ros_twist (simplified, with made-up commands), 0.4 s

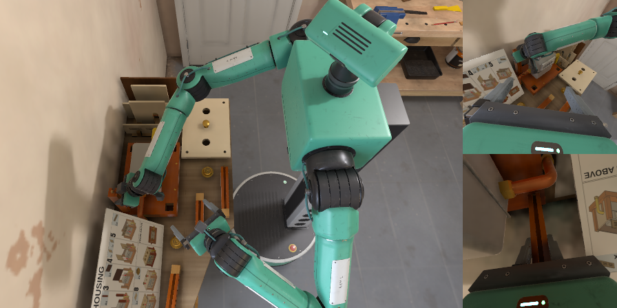R 720 133 176, 64 -1 -77, 1 100 0, 32. L 442 262 371, 55 -65 -53, -77 -64 0, 110. Base. Camera 372 506 1283, -6 -44 -90, -100 3 5

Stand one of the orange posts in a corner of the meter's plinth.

right_twist: {linear: {x: 0.000, y: 0.002, z: 0.009}, angular: {x: -0.01, y: -0.01, z: 0.00}}
right_gripper: {position: 0.052}
left_twist: {linear: {x: 0.000, y: 0.000, z: 0.000}, angular: {x: 0.00, y: 0.00, z: 0.00}}
left_gripper: {position: 0.110}
cmd_vel: {linear: {x: 0.000, y: 0.000}, angular: {z: 0.000}}
